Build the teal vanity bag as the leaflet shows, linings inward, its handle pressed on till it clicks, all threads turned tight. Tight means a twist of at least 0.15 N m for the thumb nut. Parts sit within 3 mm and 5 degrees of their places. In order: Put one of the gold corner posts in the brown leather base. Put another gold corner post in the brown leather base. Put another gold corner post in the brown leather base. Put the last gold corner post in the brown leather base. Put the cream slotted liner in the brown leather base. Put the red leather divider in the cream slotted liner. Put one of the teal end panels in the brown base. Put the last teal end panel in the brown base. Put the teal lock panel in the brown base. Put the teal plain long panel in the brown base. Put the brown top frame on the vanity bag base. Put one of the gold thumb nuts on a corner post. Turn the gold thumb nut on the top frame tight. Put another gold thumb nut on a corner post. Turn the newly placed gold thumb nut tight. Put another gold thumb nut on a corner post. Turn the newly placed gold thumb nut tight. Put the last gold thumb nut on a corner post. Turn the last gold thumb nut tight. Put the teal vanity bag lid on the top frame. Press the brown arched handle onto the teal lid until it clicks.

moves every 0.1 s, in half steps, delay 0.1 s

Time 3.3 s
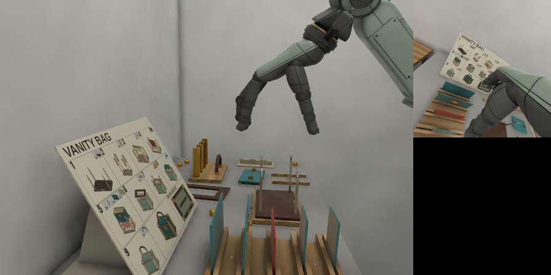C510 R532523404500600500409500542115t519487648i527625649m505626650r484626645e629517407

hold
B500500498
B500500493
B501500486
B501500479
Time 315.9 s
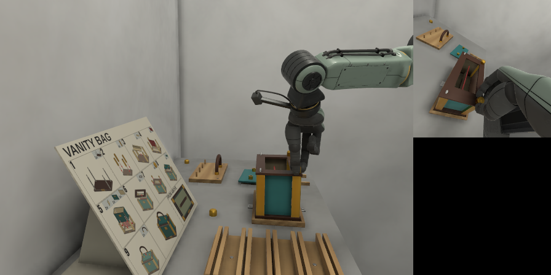C510 R555555443498600500548501588011t518541648i531572649m507570649r487551567e629485434

hold
hold
R501498503498498499500t503511497i499496499m500497499
R500498504498496499500t501503500i500499500m500499500
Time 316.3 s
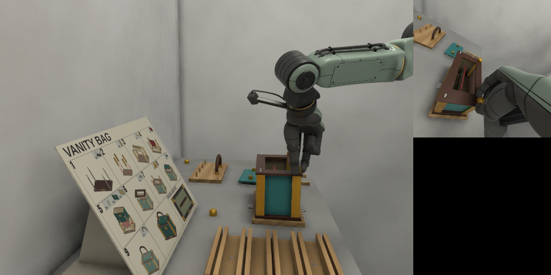C510 R555555443498600500553501585011t518541648i531572649m507570649r487551567e625481434

R500498504501492498500t500499500i500501500m500501500
R501498503501492498500
R501498503501490498500t500500499i500501500m500501500
R501498503501484498500i500502500m500501500
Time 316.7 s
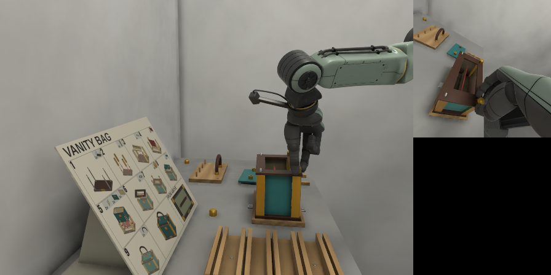C510 R555555443499600500547501588016t518537649i531573649m507572650r487551567e627484434

R500500500498468499500t500498499i500504500m500503499
R500500500498452499500t501496500i500505500m500507499r500498505
R502500501500446500500t501495500m501507499r500497507
R503502499502442501500t501497501i500502501m501505501r500497508
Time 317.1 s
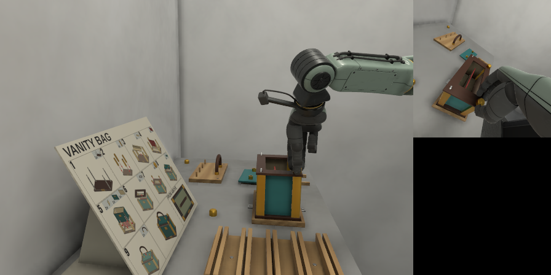C510 R555555443499600499522501597023t518535648i531577649m507577649r487550570e634492435

R503502499502434501500m501501501r500499507
R500502500500428500500r500500505
R500500500500424500500m500499500r500501504
R502500501500424500500
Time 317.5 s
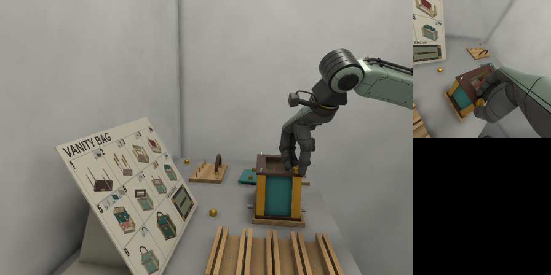C510 R555555443500600499471501596027t519533649i531579650m508580650r487548578e649506438

R502502501500424500500r500500501
R500502500499426502500
R500502500499428502500
R500500500499430502500
